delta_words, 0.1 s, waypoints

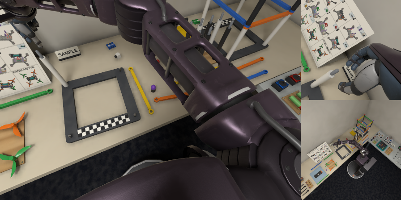R -361 313 388, -2 100 1, -80 -2 60, 34, tips 13 16 105, 20 62 105, 5 63 105, -8 34 55, -18 32 49. Base. Head -23 60. Camera 1324, 0 87 49, 100 0 0

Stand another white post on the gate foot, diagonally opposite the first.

R right 31 up 5 away 1 tipright 1 open 1t500500500i500501499m500501499r500500499l500500500 B500500500
